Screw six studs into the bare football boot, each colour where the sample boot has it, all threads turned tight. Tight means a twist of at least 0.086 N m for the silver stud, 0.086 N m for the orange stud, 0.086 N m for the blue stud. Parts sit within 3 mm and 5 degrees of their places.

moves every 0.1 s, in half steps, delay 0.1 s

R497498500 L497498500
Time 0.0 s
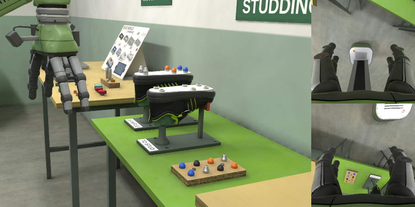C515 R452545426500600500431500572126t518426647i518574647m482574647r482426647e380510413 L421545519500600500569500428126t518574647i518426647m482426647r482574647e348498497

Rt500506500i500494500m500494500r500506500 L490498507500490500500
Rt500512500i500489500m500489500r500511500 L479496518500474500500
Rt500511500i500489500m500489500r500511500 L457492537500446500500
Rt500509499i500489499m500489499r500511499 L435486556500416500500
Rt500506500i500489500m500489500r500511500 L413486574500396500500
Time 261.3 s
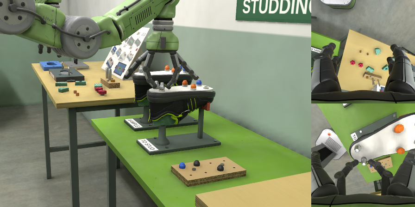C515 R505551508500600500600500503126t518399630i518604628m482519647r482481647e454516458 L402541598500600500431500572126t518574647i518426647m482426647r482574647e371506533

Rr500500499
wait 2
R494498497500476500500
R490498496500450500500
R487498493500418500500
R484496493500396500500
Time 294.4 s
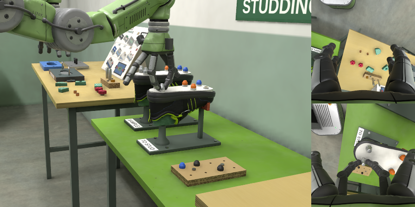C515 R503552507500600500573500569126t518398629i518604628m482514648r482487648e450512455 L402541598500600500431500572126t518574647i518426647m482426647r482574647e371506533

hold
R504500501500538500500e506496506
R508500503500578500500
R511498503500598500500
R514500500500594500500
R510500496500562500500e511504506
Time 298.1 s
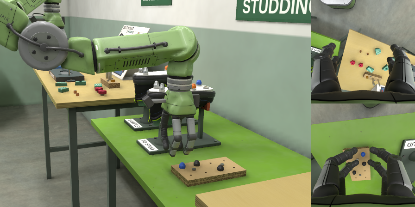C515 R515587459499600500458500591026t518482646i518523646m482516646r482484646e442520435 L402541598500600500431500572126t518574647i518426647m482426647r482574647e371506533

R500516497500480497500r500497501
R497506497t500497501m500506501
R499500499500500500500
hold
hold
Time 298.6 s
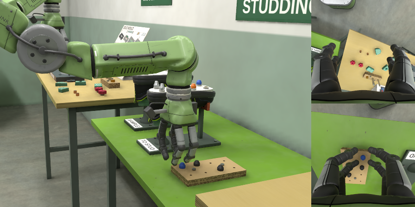C515 R515589459500600500450500587023t518481647i518519647m482520646r482481647e442521435 L402541598500600500431500572126t518574647i518426647m482426647r482574647e371506533

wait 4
R499498501
hold
R499498499
hold
hold
R499502499
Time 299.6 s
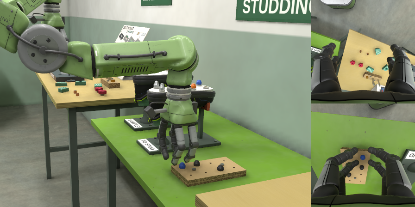C515 R515589459500600500451500587023t518481647i518519647m482520646r482481647e442521435 L402541598500600500431500572126t518574647i518426647m482426647r482574647e371506533

R499506499
R499510499
R500514500
R499516499
R499516499
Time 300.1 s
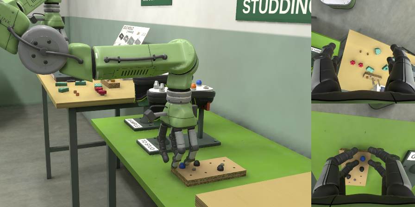C515 R515592459500600499451500587023t518481647i518519647m482520646r482481647e442522435 L402541598500600500431500572126t518574647i518426647m482426647r482574647e371506533

R499510499
R499508499
hold
hold
hold
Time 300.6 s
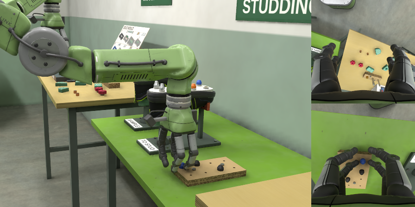C515 R515594459500600500451500587023t518481647i518519647m482520646r482481647e442522435 L402541598500600500431500572126t518574647i518426647m482426647r482574647e371506533

Rt500505500i500495500m500495500r500505500
hold
Rt500505500i500495500r500505500
Rt500505500i500495500m500495500r500505500
Rt500505500i500495500m500495500r500501500
Rt500505500i500495500m500498500
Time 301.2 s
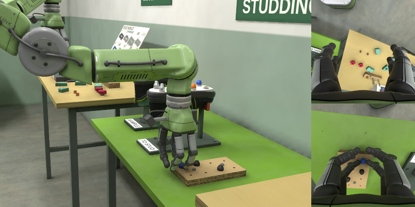C515 R515594459500600500451500587008t518488647i518512647m482514647r482485647e442522435 L402541598500600500431500572126t518574647i518426647m482426647r482574647e371506533

Rt500505500i500495500m500501500
Rt500505500i500495500
Rt500505500i500495500
Rt500502499i500496498m500494498r500506498
Rt500504497i500492495m500489496r500511496
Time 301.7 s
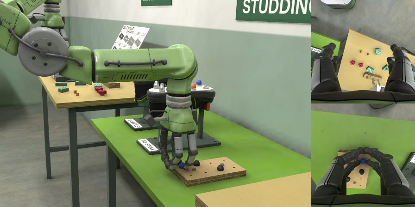C515 R515594459500600500451500587000t518494647i518508647m482515647r482485647e442522435 L402541598500600500431500572126t518574647i518426647m482426647r482574647e371506533

Rt500501498i500496497m500493498r500507498
R500492500r500506498
R500480500
R499460499500496500500
R500436497501492501500
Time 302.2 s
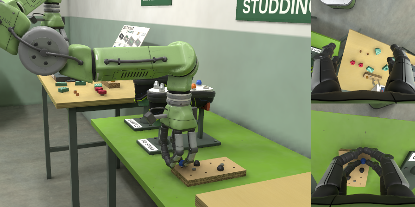C515 R515590459500600500450500586000t518493646i518507646m482514647r482486647e442521435 L402541598500600500431500572126t518574647i518426647m482426647r482574647e371506533

R501420496500474500500
R504412496500446500500
R510410499500418500500
R518408502500398500500
R521412510499388501500
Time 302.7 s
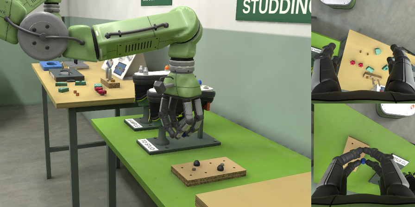C515 R518568459501600500413500549000t518493646i518507646m482514647r482486647e444512436 L402541598500600500431500572126t518574647i518426647m482426647r482574647e371506533

R527414521499382501500e541458516
R530420536499382501500e548468523
R535426550500382500500e554468529
R538436564500382500500e555462536
R538450578500382500500
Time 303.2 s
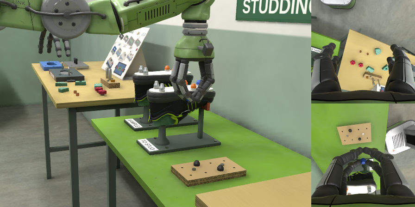C515 R526549469500600499414500450000t518493646i518507646m482514647r482486647e456502442 L402541598500600500431500572126t518574647i518426647m482426647r482574647e371506533

R538464589500384500500
R538478595503384500500
R536488599503382500500
R532496601501382499500e551470560
R528498602501382499500e546480564
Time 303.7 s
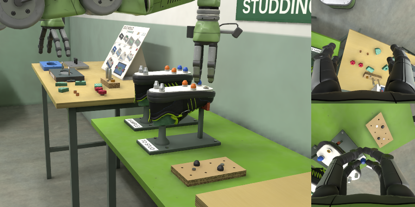C515 R536543494499600499500499400000t518493646i518507646m482514647r482486647e470490456 L402541598500600500431500572126t518574647i518426647m482426647r482574647e371506533

R525500602503384497500
R524500598504386499500
R518504592504390499500
R512512572503408500500
R504518544503436497500
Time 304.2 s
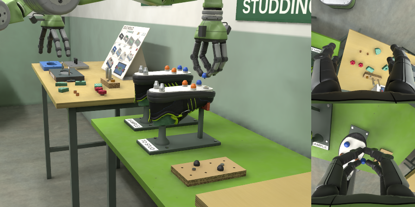C515 R541544518499600499582500442000t518493646i518507646m482514647r482486647e480481472 L402541598500600500431500572126t518574647i518426647m482426647r482574647e371506533

R501518518503464497500
R499512504
R499502499501496499500
hold
hold
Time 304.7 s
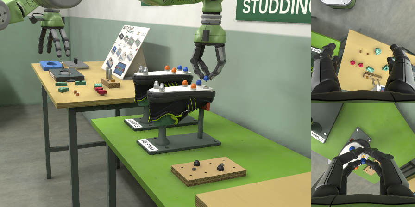C515 R542547521500600500590500457000t518493646i518507646m482514647r482486647e480481473 L402541598500600500431500572126t518574647i518426647m482426647r482574647e371506533

hold
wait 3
R497498494
hold
R497500497
hold
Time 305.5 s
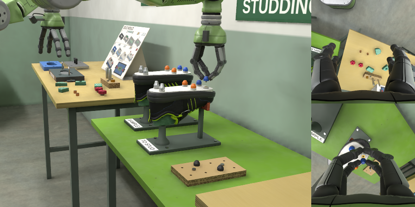C515 R542547521500600500590500456000t518493646i518507646m482514647r482486647e480481473 L402541598500600500431500572126t518574647i518426647m482426647r482574647e371506533

R499498499
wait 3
R497500497
R497504497501500501500e504508501
R499508496e506516503 Le503498503
R499512496e504518501 Le503496503
